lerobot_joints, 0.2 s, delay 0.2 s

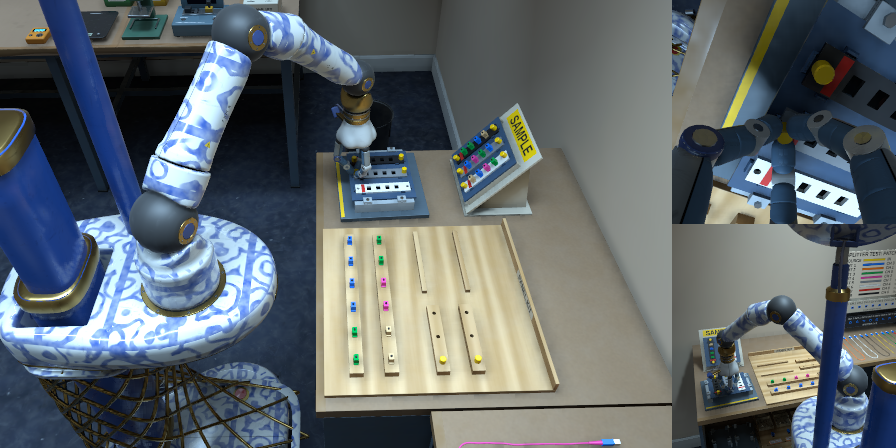R joints -60 42 -16 92 14 48 37, 400 381 63, 1 0 -100, 100 1 0, 6, tips 0 -10 146, 10 5 145, -11 6 145. Torso joints 535. Base. Camera 349 -694 962, 0 70 -71, 100 -1 -1
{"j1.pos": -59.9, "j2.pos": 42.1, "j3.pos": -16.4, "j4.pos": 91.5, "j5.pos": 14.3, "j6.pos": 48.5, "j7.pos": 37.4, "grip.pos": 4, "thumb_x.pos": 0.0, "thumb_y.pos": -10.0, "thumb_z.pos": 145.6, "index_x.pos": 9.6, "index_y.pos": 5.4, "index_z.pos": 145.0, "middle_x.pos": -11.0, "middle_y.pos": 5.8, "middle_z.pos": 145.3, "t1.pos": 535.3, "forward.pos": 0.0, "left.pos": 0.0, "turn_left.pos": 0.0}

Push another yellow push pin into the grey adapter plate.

{"j1.pos": -59.7, "j2.pos": 43.0, "j3.pos": -16.2, "j4.pos": 91.4, "j5.pos": 14.5, "j6.pos": 47.7, "j7.pos": 37.3, "grip.pos": 0, "thumb_x.pos": 0.0, "thumb_y.pos": 2.1, "thumb_z.pos": 138.9, "index_x.pos": -5.8, "index_y.pos": -2.1, "index_z.pos": 135.7, "middle_x.pos": 5.2, "middle_y.pos": -3.6, "middle_z.pos": 134.9, "t1.pos": 534.6, "forward.pos": 0.1, "left.pos": -0.1, "turn_left.pos": 0.0}
